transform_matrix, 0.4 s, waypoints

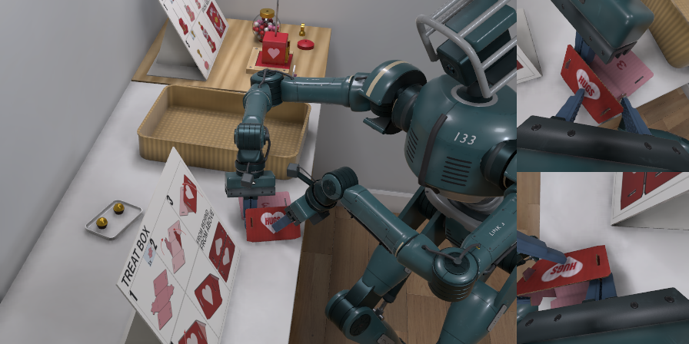R 469 -226 20, 16 25 -95, 87 -49 1, 1. L 404 -168 39, 12 -60 -79, -98 -19 -1, 65. Base. Camera 1348 852 1134, -52 -63 -57, -79 62 4
right matrix: 0.463 0.872 0.156 0.469 0.835 -0.489 0.252 -0.226 0.297 0.014 -0.955 0.020; gripper: 0.001
left matrix: 0.144 -0.982 0.121 0.404 -0.780 -0.188 -0.596 -0.168 0.608 -0.008 -0.794 0.039; gripper: 0.065
base: 0.000 0.000 0.000

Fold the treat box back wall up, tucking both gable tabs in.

right matrix: 0.468 0.869 0.158 0.470 0.830 -0.494 0.257 -0.227 0.302 0.011 -0.953 0.020; gripper: 0.000
left matrix: 0.146 -0.983 0.110 0.404 -0.776 -0.183 -0.603 -0.164 0.613 0.002 -0.790 0.039
